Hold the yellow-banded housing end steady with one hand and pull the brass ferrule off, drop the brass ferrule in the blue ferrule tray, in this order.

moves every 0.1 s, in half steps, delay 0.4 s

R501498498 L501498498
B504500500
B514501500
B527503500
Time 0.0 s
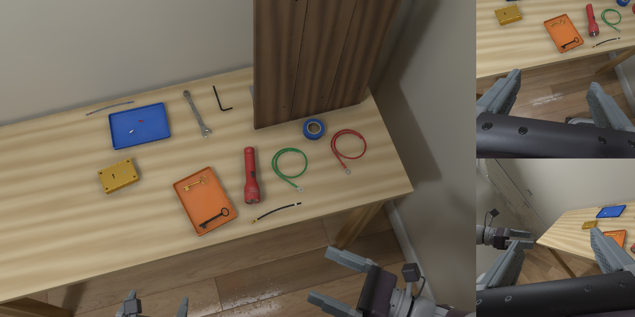C566 R528724289409507542541536584094e583654246 L452746280506573568599504487094e465637230

L502502510 B539504500
B549505499
B557506499
B561507500
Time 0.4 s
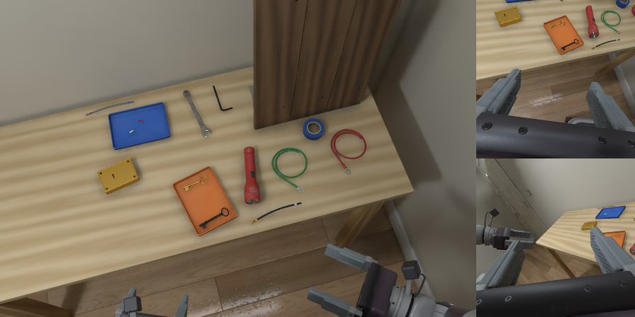C566 R528723293410507542542536584094e583654251 L452745285506572569599504487094e465637236

B562506500
B559506499
B553506499
B545505500
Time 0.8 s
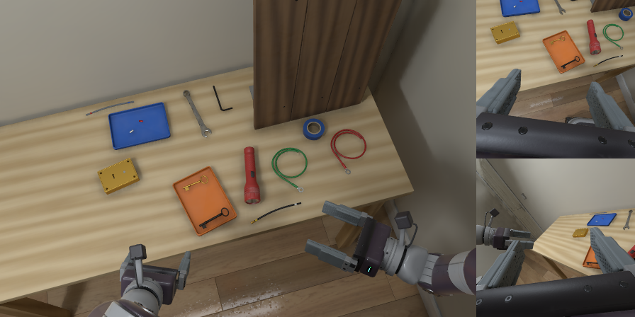C566 R528723319410507542542536583094e583654275 L452746310506573568599504486094e465637260

B535503500
B522502500
hold
hold
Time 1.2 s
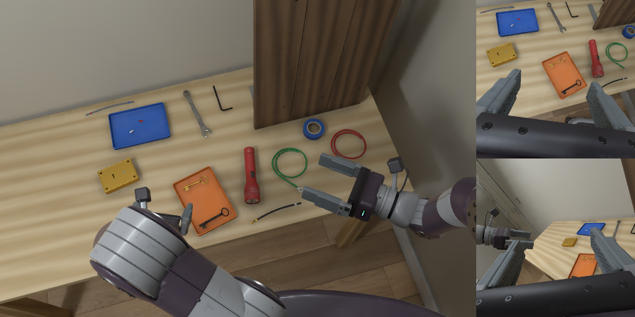C566 R528724345410507542542536583094e583654298 L452746336506573568599504486094e465637283

hold
R503500499
hold
hold
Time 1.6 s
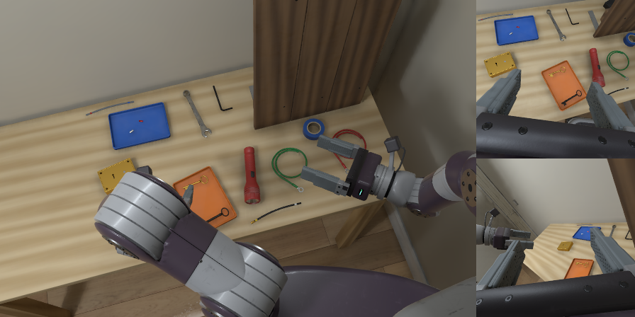C566 R528723348410507542542536583094e583654303 L452746339506573568599504486094e465637288

hold
hold
R499500493500498500487 L503498497500502500487
R489514480498486495500 L516498502501512498500
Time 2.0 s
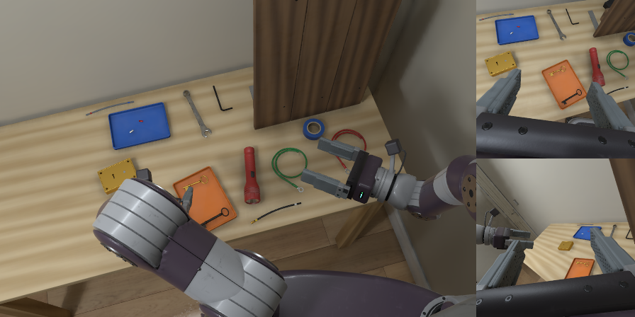C566 R528724348410507542542536583094e583655304 L452746339506573568599504486094e465637288

R477534467496470488472 L532500511502526496479
R465560460499454480500 L543506526500544496500
R457584463504442474479 L547512539497556497480
R456606476510438470500 L547520549496564498500
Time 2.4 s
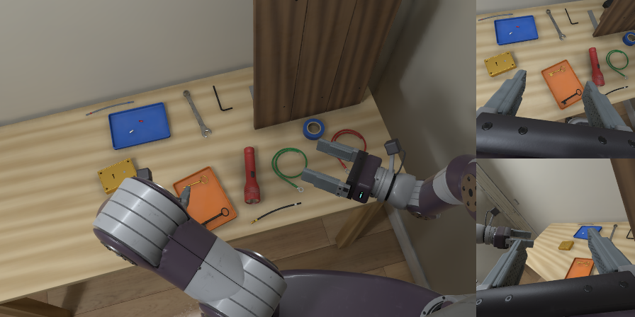C566 R526726345407510535537536586067e583655304 L454746340511573568598504480067e465637289

R460622486515438467491 L545528555496568498489
R467630495519442469500 L545538559495570502500
R472632504522446472500 L546546562496570505500
R477634508526452474500 L549556561497568507500
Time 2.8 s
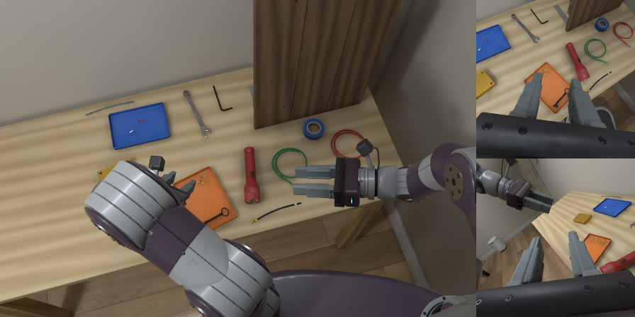C566 R518742339403525501509529595037e579664314 L463748347535574558585501447039e460641298

R482634508530458475500 L549562559496564509500
R483630506530462480500 L548562552496556509500
R484620507529466482500 L545558544499548508500
R488596504524474484500 L537546532501536507500
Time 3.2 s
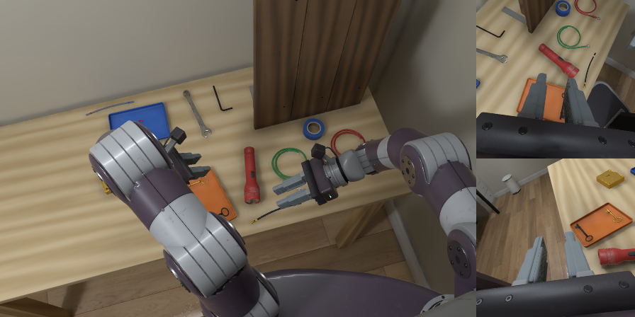C566 R511771340417547470474515595028e569684325 L472759360556577530547500412028e458652318

R491566501517484490500 L527532520501522507500
R497534497510492496500 L514514508500510504500
L506502502
hold
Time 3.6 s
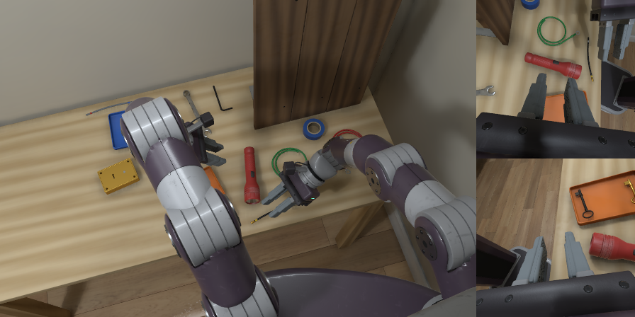C566 R507796342434564461451503587028e561703328 L482771370559581507512499401028e463665333

hold
hold
hold
L503496497
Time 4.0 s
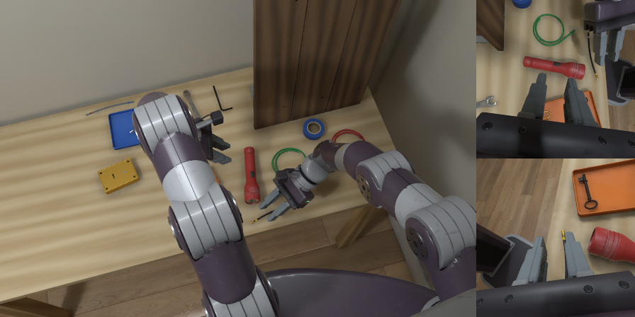C566 R507800342436567461448500586028e560706327 L483774371557582504508500400028e464667335

R503496497
hold
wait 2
R492512499501500498496
R481524499503502499490
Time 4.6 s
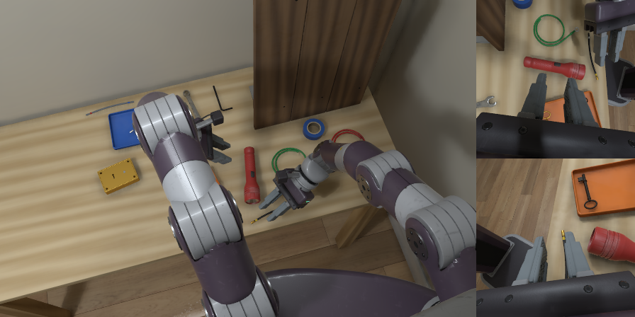C566 R507800342436567461448500586028e560706327 L483773371557582504508500400028e464667335

R477534497
R477536497
R483532495
R489524495500500500497
R495514496
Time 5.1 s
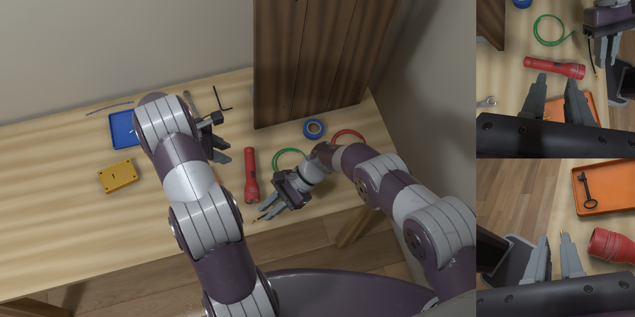C566 R504804342436567462449500586018e558711327 L483773371557582504508500400028e464667335

R501506498
hold
hold
R502498496500502500485
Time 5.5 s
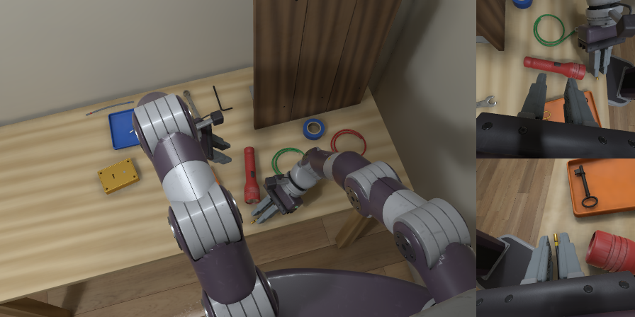C566 R500811342437567462448500586015e556718326 L483773371557582504508500400028e464667335

hold
hold
hold
hold
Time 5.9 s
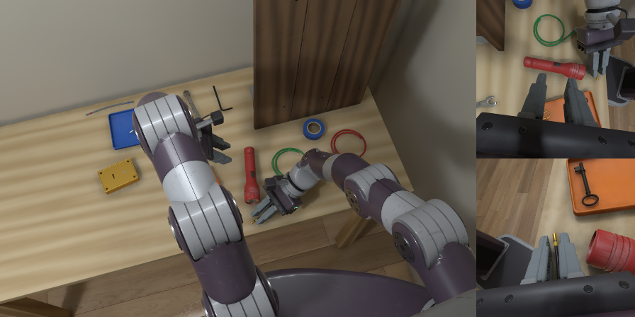C566 R500811342436567462449500586004e556718326 L483773371557582504508500400028e464667335

hold
R502472501501502503500 L521500496
R506444502501506503500 L543502494
R523424514498512504500 L568504493
R543418526497518507500 L585506492
R570432541496522509500 L594508491
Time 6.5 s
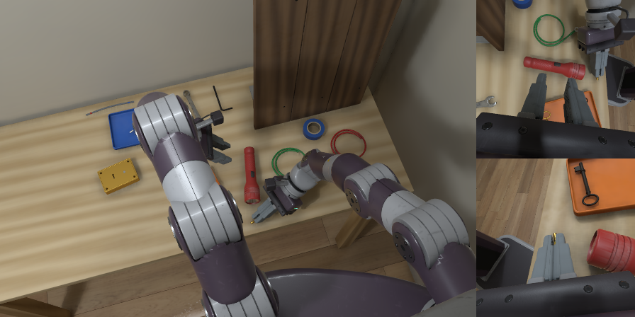C566 R501811342436567462449500586004e556715326 L484773371557582504508500400028e465667335

R590452554495526511500 L597510490
R600464562495528511500 L599510491
R600468562495528511500 L599510491
R597468559495528511500 L593508490
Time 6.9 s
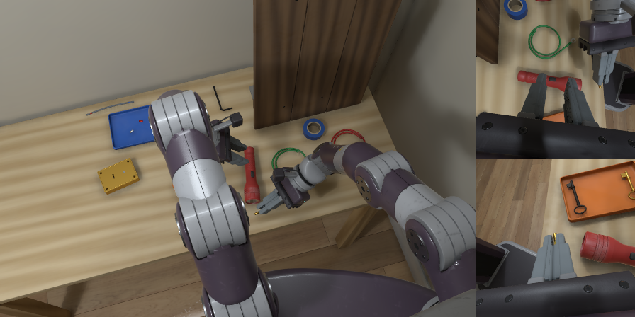C566 R507795346429564470460498591004e564700327 L499775370557582504508499400028e476666337

R588470553496526509500 L584508489
R570478541497520507500 L566506492
R548486530498514506500 L544504494
R524492516 L521500496
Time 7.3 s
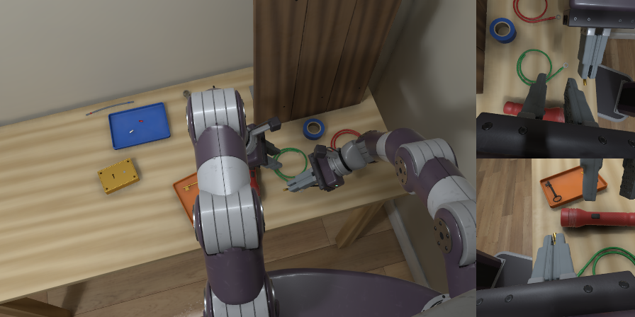C566 R528788359420557483479499598004e581697331 L520778368557582504508499400028e490667338

R507496503 L507498499
R501498498
hold
hold
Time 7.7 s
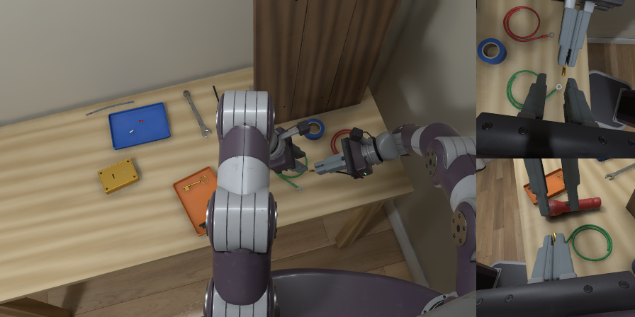C566 R542784367415553493492500600004e590697331 L532779367557582504508500400028e497668338

L511514494501500498492
L522530489502500496486
L523534490
L519526495501500498500
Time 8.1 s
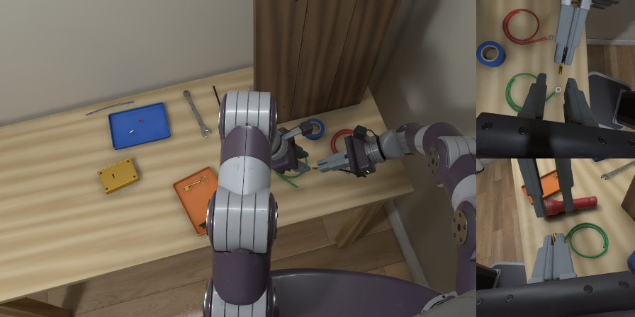C566 R542783368415553493492500600004e590697331 L533779367557582504508500400028e497668338

L512514496
L505504498
L501500498
hold
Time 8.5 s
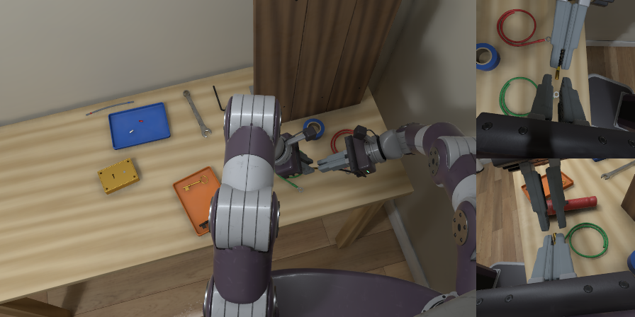C566 R542783368415553493492500600004e590697331 L537785366559581504508500400014e500674340

L501500498500500500486
hold
L499498497
hold
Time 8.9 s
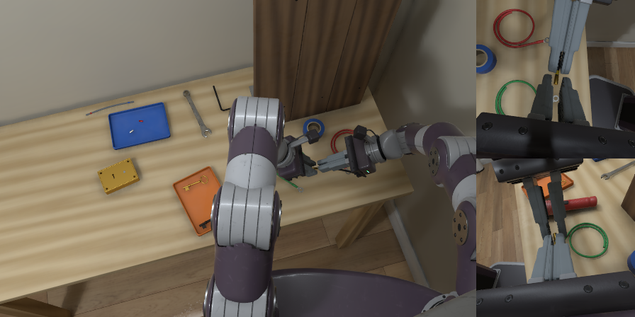C566 R542783368415553493492500600004e590697331 L538787366559581504508500400014e500675340

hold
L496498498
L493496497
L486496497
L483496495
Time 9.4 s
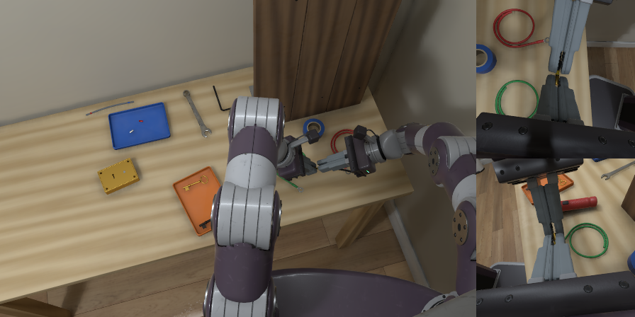C566 R542783367415553493492500600004e590697331 L538787366559581504508500400005e500675340

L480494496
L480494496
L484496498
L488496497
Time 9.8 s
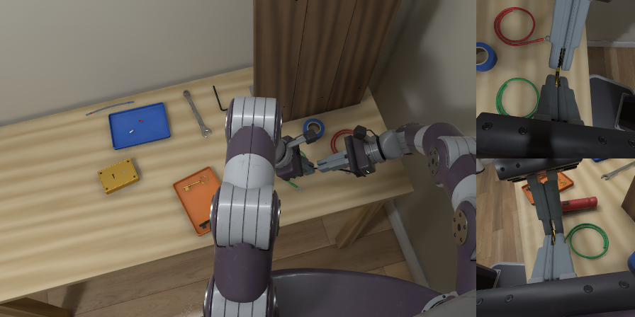C566 R542784367415553493492500600004e590697331 L536787365559581504508500400005e498675340

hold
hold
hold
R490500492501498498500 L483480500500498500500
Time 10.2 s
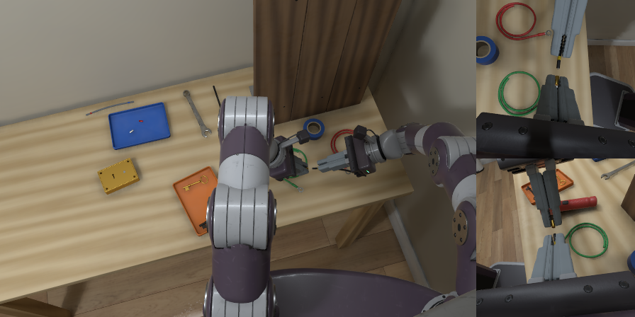C566 R542783368415553493492500600004e590697331 L532786365559581504508500400005e496674340

R478504485501494498500 L460466503501494498500
R468506478502492496500 L429470516503482497500
R461510473502490494500 L405486532503468497500
R453512468502486494500 L390502546503458497500
R447514465502484494500 L388512552506454496500
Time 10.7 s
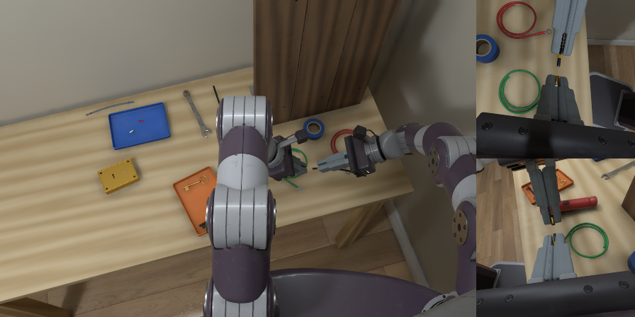C566 R541784367416553492491500600004e588697331 L529783366559581505509500400005e492671339

R446516463502484494500 L386516553506452496500
R445516460502484494500 L384516552507450499500
R445514460502484494500 L383516554507450499500
R444514462502482494500 L383516554507450499500
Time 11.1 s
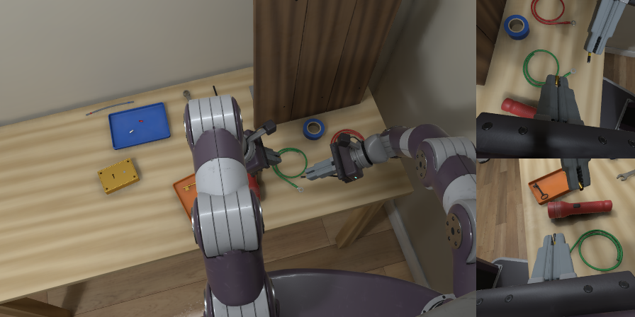C566 R531787361419557486482499598004e581697331 L509781374558578522533502406005e477672337

R444514462502482494500 L381516553506450496500
R444516462502484494500 L382516551506450496500
R449518462502484494500 L382516551507450499500
R453524466502484494500 L380514550507450499500
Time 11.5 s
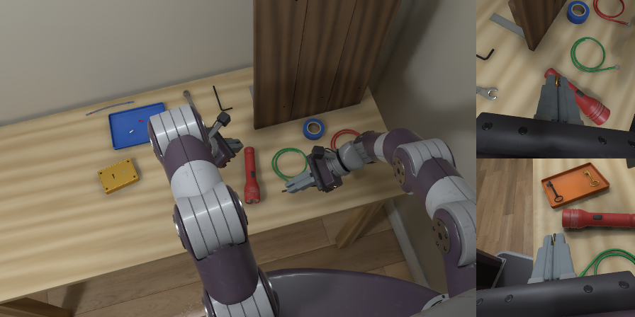C566 R519790353424561477470499595004e570699329 L484785385549575544564504423005e464679335

R462532471502486494500 L380514550507450499500
R473540476502488496500 L381516549505448498500
R486542486501492498500 L387524544508448497500
R494540493503494499500 L400534539508448497500
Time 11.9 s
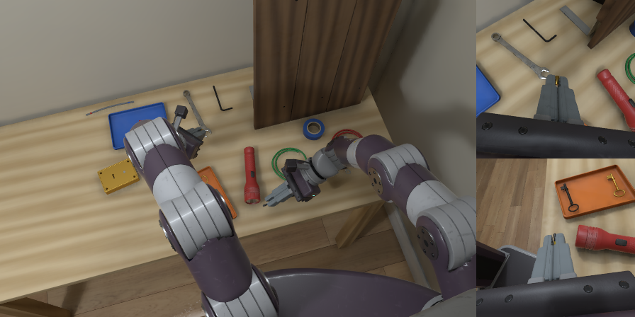C566 R506795346430564468458499591004e560702327 L458789397533572562587503450005e454687333

R500534496503496499500 L431550526507454499500
R503528497 L465562512504462500500
R503520499 L486554503503474499500
R503516499 L496538498502488501500
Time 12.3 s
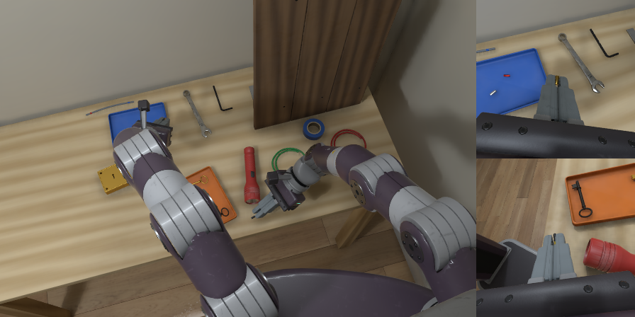C566 R501803342435566463451500587004e556711326 L434794407511568573599501485005e449699333

R501510498 L502520496
R501504498 L503510497
R501500498 L503502499500498500500
hold
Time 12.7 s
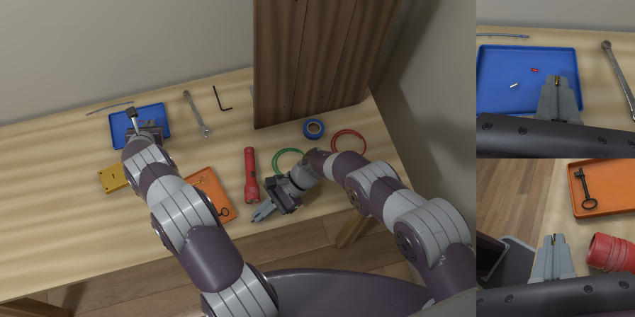C566 R500809342436567463449500586004e556716326 L426806411495566575600499508005e452712333

hold
hold
hold
R503498499500498500515 L503496497500500500514
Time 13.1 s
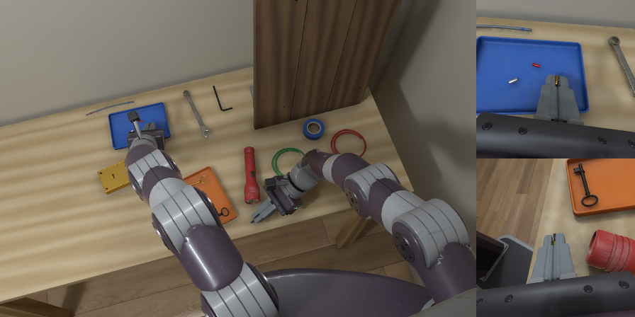C566 R500811342436567463449500586004e556717325 L426808410493566575600500509005e452714332

R503498499500498500512
R501498498500500500500
R502498496
R503494497 L501492498500500500505
R506472500 L500472494
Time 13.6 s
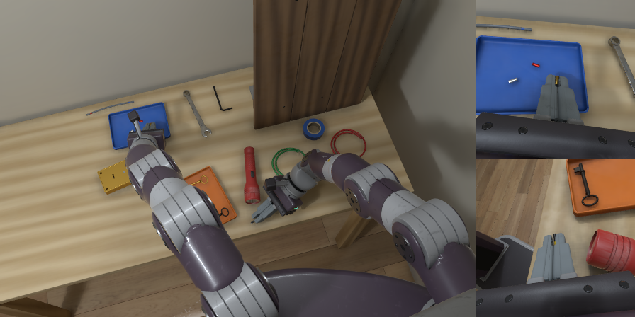C566 R500811342436567462449500586018e556718326 L426808410493566575600500509019e452714332

R511444505500500500508 L501448487502500501510
R527418507 L498420480
R542402508500500500516 L489400474500502500511
R554398511 L480396470
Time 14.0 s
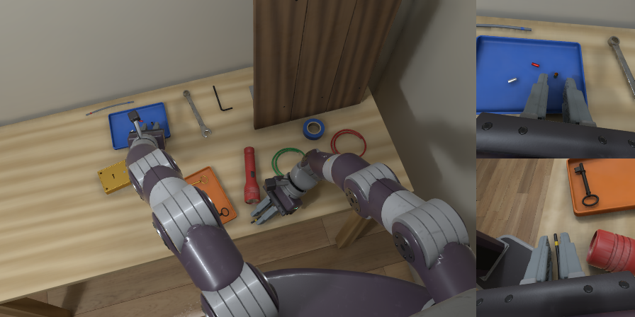C566 R501809342436567462449500586016e556715326 L426806410493566575600500509024e452711332

R557406513498498499510 L474404468500500500505
R548426509498498499500 L478424474
R534448505 L485446483
R518474503 L491472490
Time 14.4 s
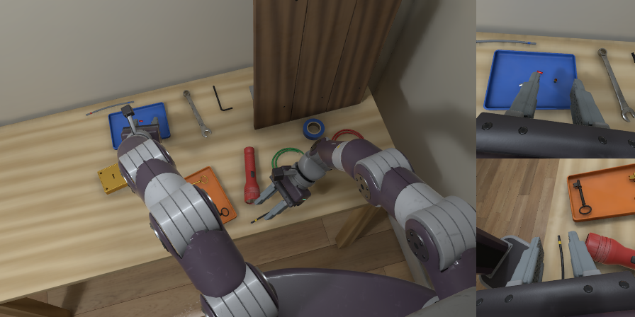C566 R509790344436567464450499587040e562696327 L423787405493566575600500509045e450692329

hold
R502498496
hold
L503496497
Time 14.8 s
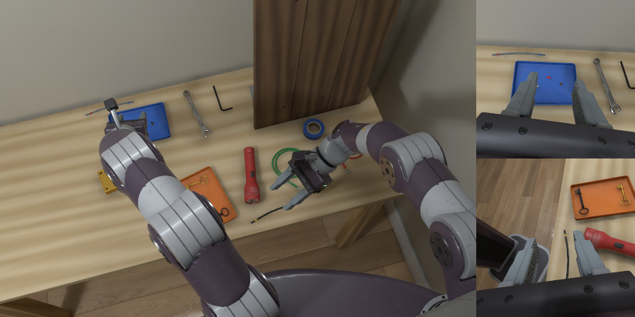C566 R516778346436568463450499586050e567685327 L420776401493565575600500509050e449682326

hold
L503496497
L503496497
hold
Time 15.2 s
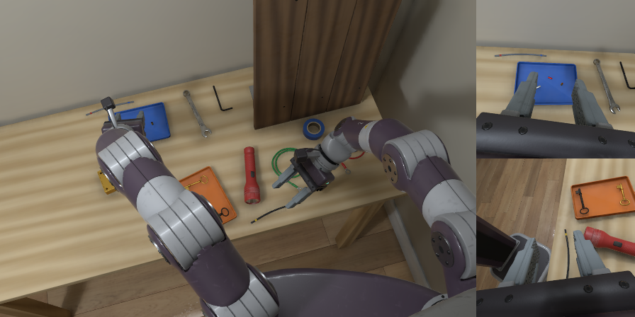C566 R517778346436567462449500586050e567685327 L419776401493566575600500509050e448681326

hold
hold
hold
hold
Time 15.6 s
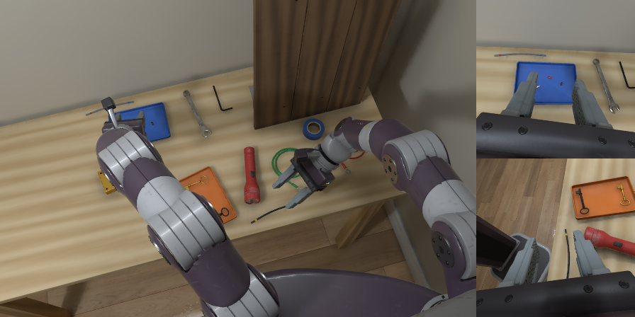C566 R517778346436567462449500586050e567685327 L420776401493566575600500509050e449681326

hold
hold
hold
hold
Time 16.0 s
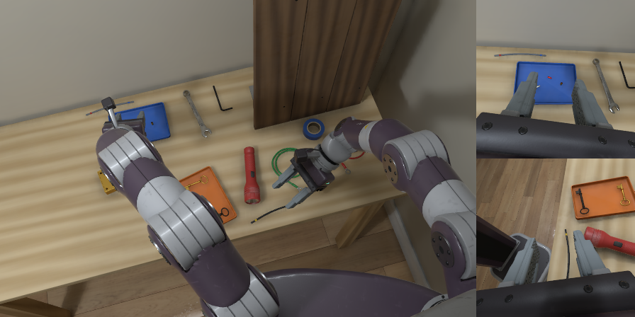C566 R517778346436567462449500586050e567685327 L420776401493566575600500509050e449681326

done
